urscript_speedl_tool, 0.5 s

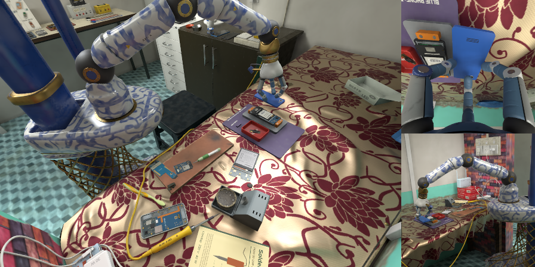R 282 460 668, 21 96 -18, 94 -14 31, 41, tips 0 -33 146, 25 23 146, -15 9 141. Base. Camera 541, -5 71 70, 100 6 0

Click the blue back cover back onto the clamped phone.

speedl(in_tool([-0.108, -0.093, 0.022, 0.05, -0.04, -0.08]), a=5)
rq_move(209)
set_thumb([0.000, 0.000, 0.000])
set_index([0.000, 0.000, 0.000])
set_middle([0.000, 0.000, 0.000])
set_base([0.000, 0.000, 0.000])
